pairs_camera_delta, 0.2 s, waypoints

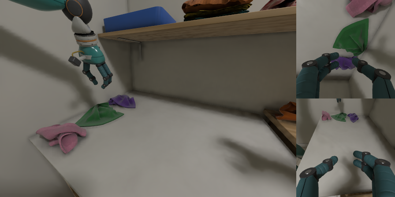R 356 33 152, -65 34 68, 52 -46 72, 35, tips 0 -27 146, 12 26 146, -12 25 147. L -204 -66 418, -6 75 66, -95 -24 19, 29, tips 0 23 144, 12 -23 146, -12 -23 146. Base. Head 26 24. Camera 1073, 0 -91 -41

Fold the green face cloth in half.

R: grip=+1 thumb thumb_x=+0 thumb_y=+0 thumb_z=+0 index index_x=+0 index_y=+0 index_z=+0 middle middle_x=+0 middle_y=+1 middle_z=+0 | L: position x=-4 y=+2 z=+12 rotation rx=+0.5 ry=-5.8 rz=-5.3 grip=-17 thumb thumb_x=+0 thumb_y=-14 thumb_z=-4 index index_x=+0 index_y=+12 index_z=-3 middle middle_x=+0 middle_y=+11 middle_z=-3
